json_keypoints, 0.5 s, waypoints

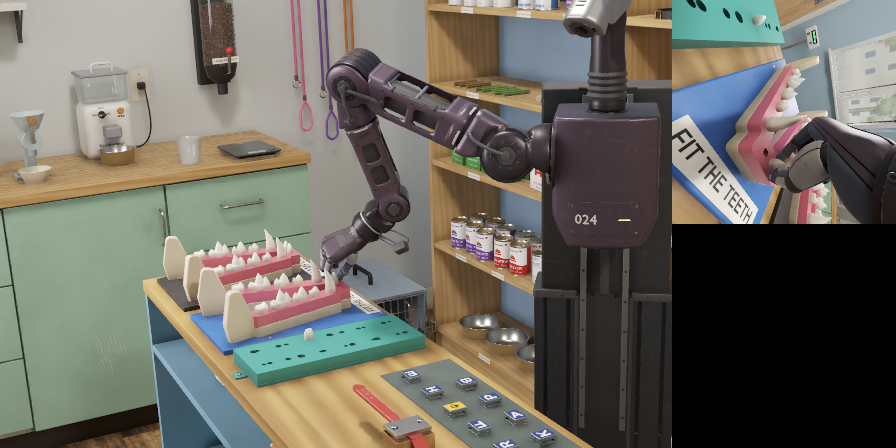R -32 -525 67, -40 -35 -85, 65 -76 0, 4, tips 14 26 105, 14 50 106, 5 37 57, -8 34 51, -18 33 46. Base. Camera 1787 19 712, -92 -27 -27, -27 96 -5
{"arm": {"points": [16.3, -483.6, 169.0, -39.7, -515.9, 67.2, -23.9, -534.3, 67.2], "thumb": [13.5, 26.4, 104.7], "index": [13.6, 49.6, 106.3], "middle": [5.4, 36.8, 57.4], "ring": [-8.2, 34.5, 51.3], "little": [-18.0, 33.3, 46.3]}, "base": [0.0, 0.0, 0.000]}

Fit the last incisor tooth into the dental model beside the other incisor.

{"arm": {"points": [17.1, -483.8, 187.1, -42.1, -512.2, 85.3, -20.8, -537.6, 85.3], "thumb": [12.4, 20.9, 104.7], "index": [12.6, 57.8, 105.3], "middle": [5.4, 35.8, 61.5], "ring": [-8.2, 33.4, 53.8], "little": [-18.0, 33.3, 48.4]}, "base": [-0.1, 0.1, 0.000]}
